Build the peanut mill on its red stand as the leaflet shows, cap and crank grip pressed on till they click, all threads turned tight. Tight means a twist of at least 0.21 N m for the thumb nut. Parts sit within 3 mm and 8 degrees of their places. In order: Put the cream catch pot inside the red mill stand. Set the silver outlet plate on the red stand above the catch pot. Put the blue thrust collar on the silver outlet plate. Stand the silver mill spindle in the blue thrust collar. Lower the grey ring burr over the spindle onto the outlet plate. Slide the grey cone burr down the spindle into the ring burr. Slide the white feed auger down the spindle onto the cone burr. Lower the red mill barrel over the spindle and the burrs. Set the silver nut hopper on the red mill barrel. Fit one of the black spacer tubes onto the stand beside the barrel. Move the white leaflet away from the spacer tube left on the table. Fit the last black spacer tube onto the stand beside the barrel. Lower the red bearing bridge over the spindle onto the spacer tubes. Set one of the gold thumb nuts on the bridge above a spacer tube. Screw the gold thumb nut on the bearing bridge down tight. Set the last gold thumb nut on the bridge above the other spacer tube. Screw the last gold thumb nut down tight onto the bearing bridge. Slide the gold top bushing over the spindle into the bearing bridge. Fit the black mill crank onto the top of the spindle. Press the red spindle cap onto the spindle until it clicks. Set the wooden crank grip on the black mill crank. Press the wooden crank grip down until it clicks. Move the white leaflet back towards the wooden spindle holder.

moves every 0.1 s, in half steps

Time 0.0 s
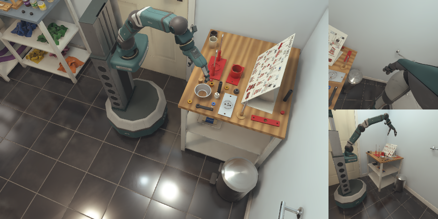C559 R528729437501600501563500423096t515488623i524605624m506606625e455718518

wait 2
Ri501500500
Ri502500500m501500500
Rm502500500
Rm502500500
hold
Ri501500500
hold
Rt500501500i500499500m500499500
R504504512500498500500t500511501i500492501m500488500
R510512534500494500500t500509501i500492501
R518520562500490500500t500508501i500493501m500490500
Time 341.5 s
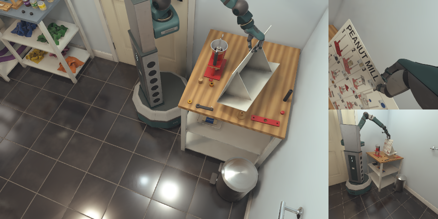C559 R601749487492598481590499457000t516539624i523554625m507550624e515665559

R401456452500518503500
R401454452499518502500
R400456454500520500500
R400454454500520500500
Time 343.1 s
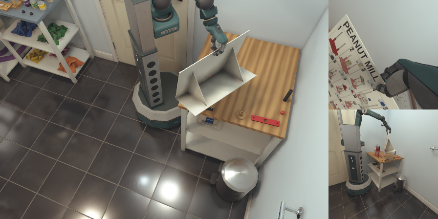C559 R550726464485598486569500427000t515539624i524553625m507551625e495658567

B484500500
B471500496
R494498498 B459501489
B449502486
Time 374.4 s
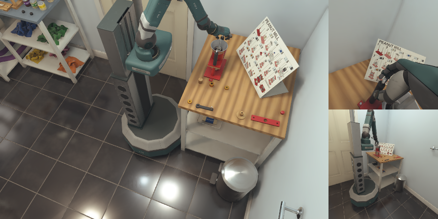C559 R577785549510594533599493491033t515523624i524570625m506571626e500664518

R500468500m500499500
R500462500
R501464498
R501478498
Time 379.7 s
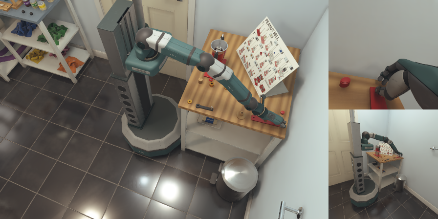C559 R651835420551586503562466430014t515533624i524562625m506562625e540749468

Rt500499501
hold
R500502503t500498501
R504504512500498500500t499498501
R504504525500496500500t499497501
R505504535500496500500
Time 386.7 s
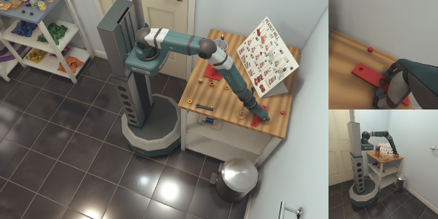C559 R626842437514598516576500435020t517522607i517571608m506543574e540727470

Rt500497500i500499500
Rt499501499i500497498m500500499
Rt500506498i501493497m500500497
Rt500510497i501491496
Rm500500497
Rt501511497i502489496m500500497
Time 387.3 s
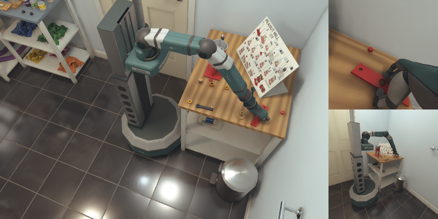C559 R626842437514598516576500435019t517522606i517569607m506544571e540727470

Rm500500497
Rm500500497
Rt500507498i501492497m500500497
Rt500504499i501494499m500500497
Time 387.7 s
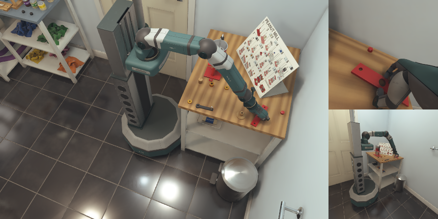C559 R626842437514598516576500435019t517523606i517569608m506544567e540727470

R500494500m500500497
R500478500i501494498m500500497
R501466498m500501498
R501460498
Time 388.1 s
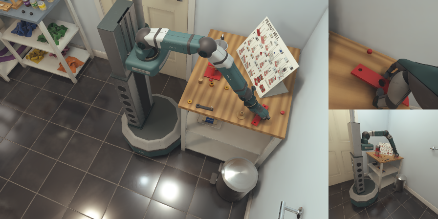C559 R627838437514598516576500435019t517523607i517569608m506544564e540724471

R500470500t500505498m500501499
Rt500506498i501493497
Rt500507498i501492497
Rt500508497i501491496
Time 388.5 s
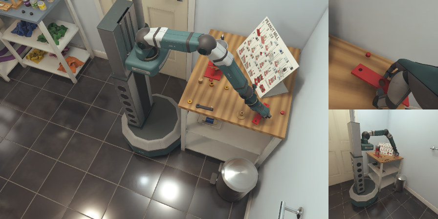C559 R627835437514598516576500435019t517523607i517569608m506545563e539721471

Rt501509497i502490496
R488492499t501510496i502489495
R467480499500502500500
R443464497500504500500
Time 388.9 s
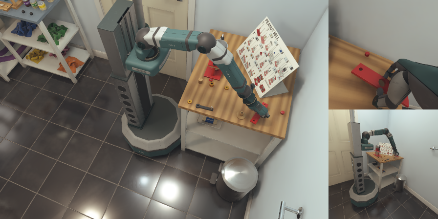C559 R622832436514598515575500434019t518523607i517569608m506545563e538718471

R422454496500506500500
R409448497500508500500
R400444496502508501500
R400442496500510503500
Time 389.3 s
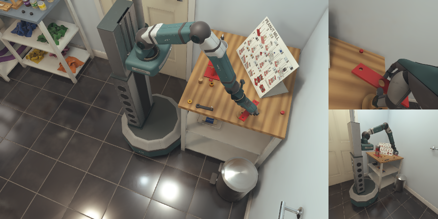C559 R604821436515598514571499430019t518523607i517569608m506545563e530701470

R400442496500510503500
R399444497502510501500
R399444494502512501500
R399442494502512501500
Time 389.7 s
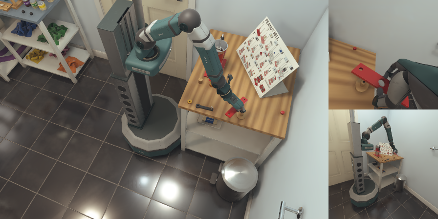C559 R584810435517598513565499424019t518523607i517569608m506545563e518685471

R399442494500512503500
R399442494500512503500
R399444494500514503500
R399444494502516501500
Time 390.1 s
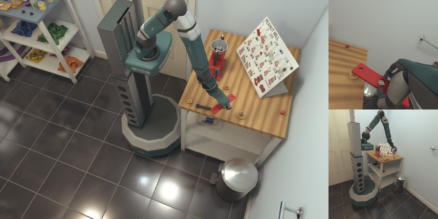C559 R563798434517598512558500418019t518523607i517569608m506545563e504672475

R399442494500516500500
R399444494499516502500
R401446494500518503500
R414452493502516501500
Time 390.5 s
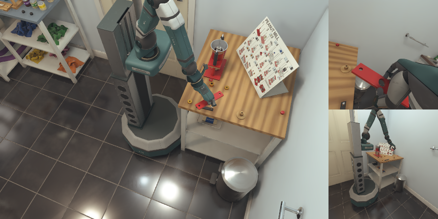C559 R543787434519598510547499412019t518523607i517569608m506545563e487662484

R430462495502514501500
R455474495500510503500
R478488497
hold
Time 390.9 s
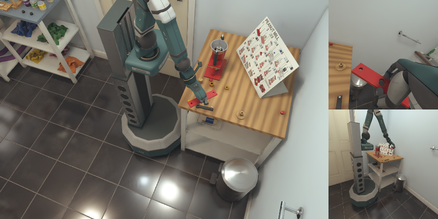C559 R536782433519598509543500409019t518523607i517569608m506545563e479658490

hold
Rt499510496i502488495
B496500500
B485500500
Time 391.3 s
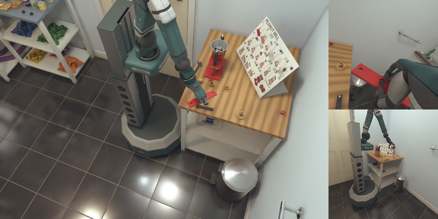C559 R535783434519598509543500410019t517523607i517569608m506545563e478658490

B470500499
B455500497
B445500496
B441501497
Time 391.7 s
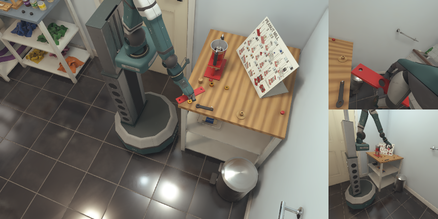C559 R518782441519598509543500410019t517523607i517569608m506545563e463658496

B443501498
B450500500
R501500498500500500500 B461500501
B477500500
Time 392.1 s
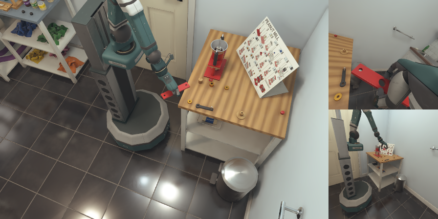C559 R499782448519598509543500410019t517523607i517569608m506545563e444658504

R504502498 B491500502
B500500514
B501500530
R499498502 B501500547
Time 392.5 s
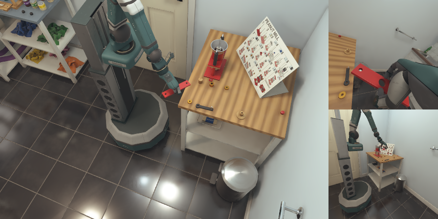C559 R503783452518598510547500412019t517523607i517569608m506545563e443658505

B500500560
R502498501 B500500569
B500500574
B500500576
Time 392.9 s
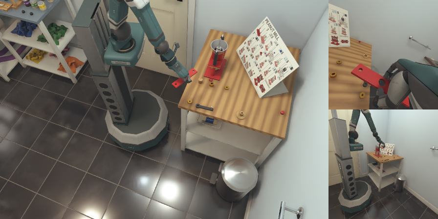C559 R516782471516598513563500423019t517523607i517569608m506545563e446658511

R499500502 B500500574
B500500569
B501500559
B501500545
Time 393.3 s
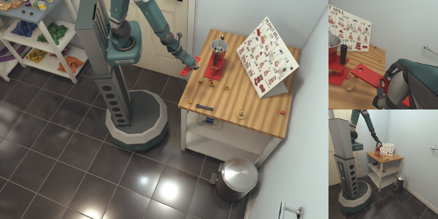C559 R524782491513598516577500436019t517523607i517569608m506545563e449658518

R501500498 B500500530
B500500515
R498498499 B503500509
B508500516
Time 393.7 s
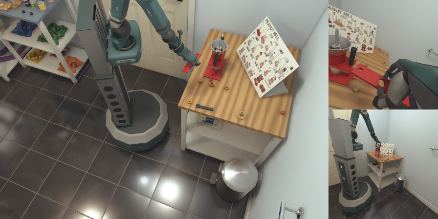C559 R526782496513598517580500439019t517523607i517569608m506545563e450658520

B513501532
B519501548
B524502559
R502500501 B528502568
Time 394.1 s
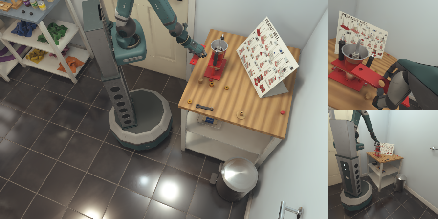C559 R538782514510598518587500451019t517523607i517569608m506545563e457658525

B531502575
B533503578
B533503579
B531503576
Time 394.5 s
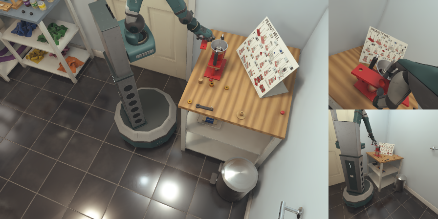C559 R551783545506598520596500472019t517523607i517569608m506545563e469658537

B529502570
B526502562
B522501552
B517501540
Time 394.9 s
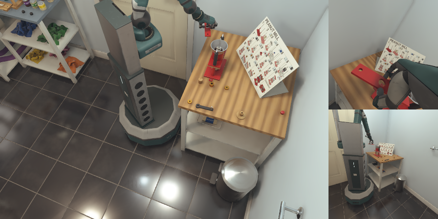C559 R556783569502598521599500489019t517523607i517569608m506545563e477658549

B512501527
B506501513
R501498498
R500498497
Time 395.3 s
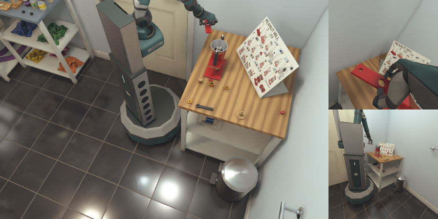C559 R557782574501598521600500492019t517523607i517569608m506545563e479658553

hold
hold
R501492481500506500500 B500500500
R502484460500512500500
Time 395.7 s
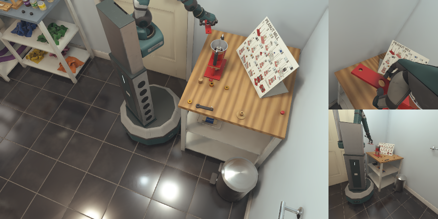C559 R557781572502598521599500489019t517523607i517569608m506545563e478658552

R502476438500516500500
R504470425500520500500
R511468415500524500500
R520466409500524500500
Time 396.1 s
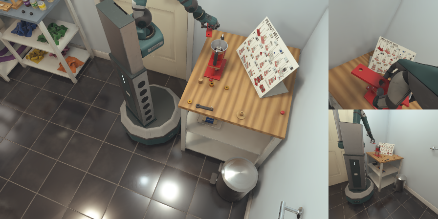C559 R558776557505598521597500475019t517523607i517569608m506545563e472656549

R533468408499524502500
R540468408499522502500
R544474414498520499500
R544478421498518499500
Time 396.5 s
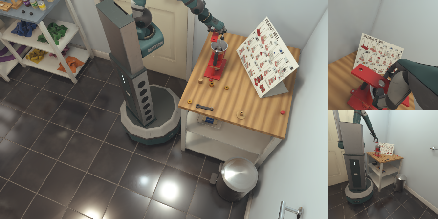C559 R566770540508598520592500460019t517523607i517569608m506545563e472656547

R536488435498514499500
R527496451498510499500
R514504473
R504508488
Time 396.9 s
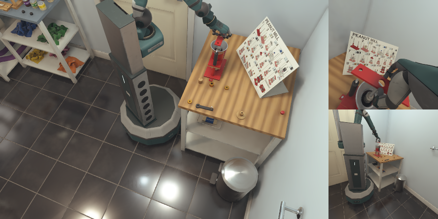C559 R571769533509598519589500455019t517523607i517569608m506545563e476657545

R501508496
R500506497
hold
hold
hold
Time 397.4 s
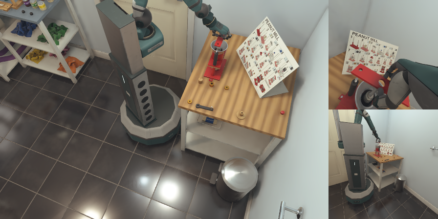C559 R571771532510598518589500455019t517523607i517569608m506545563e478658545

R499520502
R499540502501500498500
R499548502500502497500
R499540502
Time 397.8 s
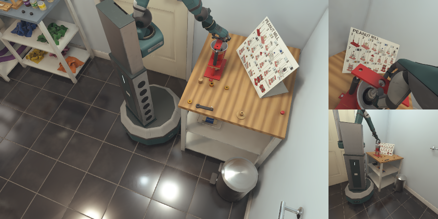C559 R571777532510598519589499455019t517523607i517569608m506545563e483659544

R497530500500500497500
R500524500
R500514500
hold
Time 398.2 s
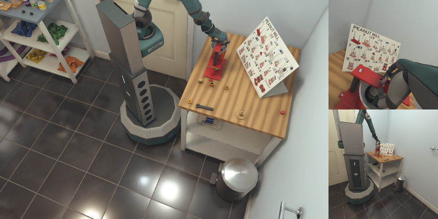C559 R571782533511598518589498455019t516523607i517569608m506545563e487661543

hold
hold
R500508500
R500518500499498502500
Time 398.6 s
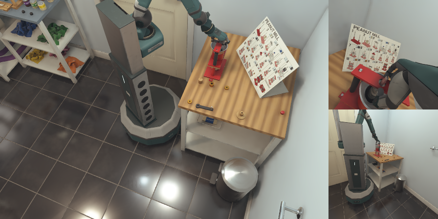C559 R571783533512598518589498455019t516523607i517569608m506545563e487661543

R500520500
R500516500
R500508500
hold
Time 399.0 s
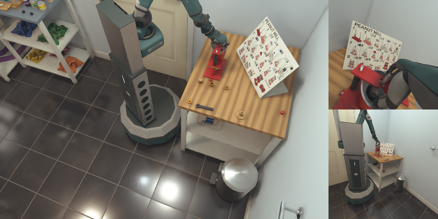C559 R571786533511598518590498456019t516523607i517569608m506545563e490662542

hold
hold
Rt501507498i502491496
Rt500502499i500497499
Rt500499500i500501500
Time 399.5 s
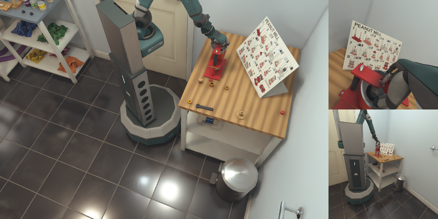C559 R571786533511598518590498455019t516523607i517570608m506545563e490662542

Rt499496500i499503500
Rt498494501i499505500
Rt497493500i499507499m500499505
Rt500497500i499505500m500499506
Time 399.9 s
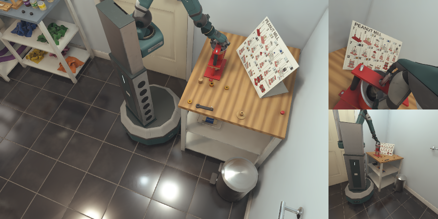C559 R571786533511598518590498455029t514517607i516576608m506544565e490662542

Rt501500499m500500507
R500498500i500499500m500500506
R500480500i500499500m500500505
R500460500
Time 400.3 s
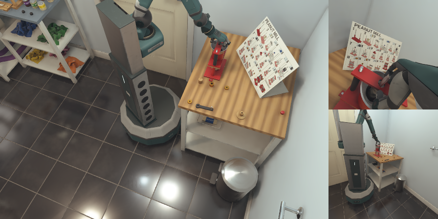C559 R571784533511598518590498455028t516517606i516576608m506544573e489662542

R500448500m500500502
R500452500
R500470500
hold
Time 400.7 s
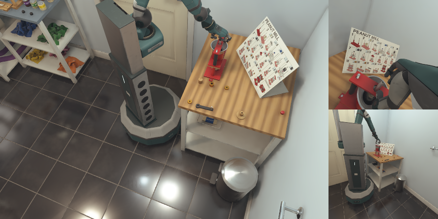C559 R571776533511598518590498455028t516517606i516576608m506544574e482659544

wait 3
Rt500499500
hold
hold
Ri500501500
hold
hold
R500520500
R497538500500500503500
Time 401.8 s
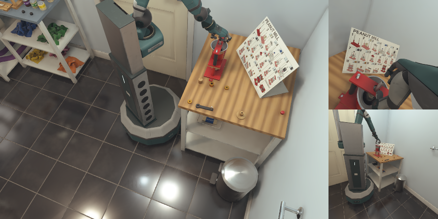C559 R571777533511598518590498455029t516517607i516577608m506544574e482659544

R497550500
R500546500
R498530499
R498512499
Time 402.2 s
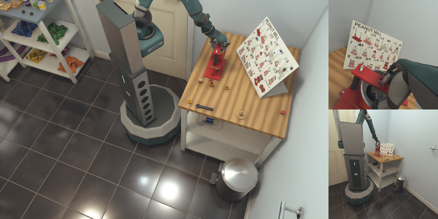C559 R571786533509598518590500456029t516517607i516577608m506544574e490662542

hold
Rt501505500i501495500
hold
Ri501495500
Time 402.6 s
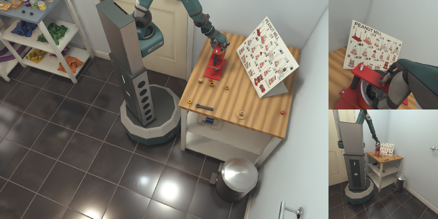C559 R570786532509598518590500455024t516520607i517574608m506544574e490662542

Rt500503500i500495500
Rt500502500i500495500
Ri499500500
Rt500498500i500498499
Rt500503498i501494497m500500498
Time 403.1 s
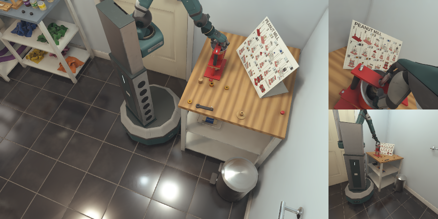C559 R570786532509598518590500455020t516522607i517571608m506544574e490662542

Rt501507498i502489496m500500497
Rt501508498i502489496m500500497
R499500502t501510498i502488496m500500497
Rt501510497m500500497
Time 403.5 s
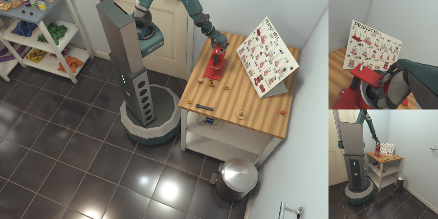C559 R571786532509598518590500455019t516523606i517569608m506544571e490662542

Rm500500497
Ri502487495m500500497
Rm500500497
hold
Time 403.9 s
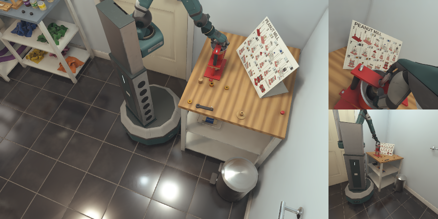C559 R571786532510598518590500455019t516523606i517570608m506544566e490662542

Rm500500497
hold
hold
R499492502m500501498
R499484502
